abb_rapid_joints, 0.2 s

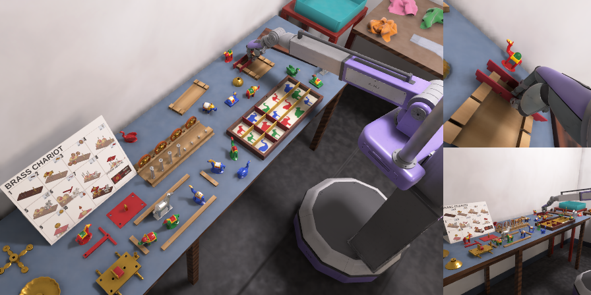R joints -11 79 255 6 -42 -9, 861 188 37, 0 0 -100, 95 30 0, 0, tips 15 41 121, 23 53 121, 5 53 122, -8 29 72, -16 30 62. Torso joints 682. Base. Camera -293 1215 1405, 46 -35 -82, -55 -84 5
MoveAbsJ [-11.1,78.7,255.2,6.0,-41.8,-9.4], vmax, fine, tool0;
g_MoveTo 0.0;
Set_thumb [14.9,40.6,121.4];
Set_index [23.1,53.3,120.7];
Set_middle [4.9,53.3,122.4];
Set_ring [-8.3,29.4,71.7];
Set_little [-16.3,30.2,62.1];
Set_torso [681.9];
Set_base [0.0,0.0,0.0];

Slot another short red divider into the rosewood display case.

Set_thumb [17.4,59.6,112.3];
Set_index [21.5,45.3,117.5];
Set_middle [5.3,44.2,117.1];
Set_ring [-8.4,29.0,69.9];
Set_little [-15.4,29.8,64.3];
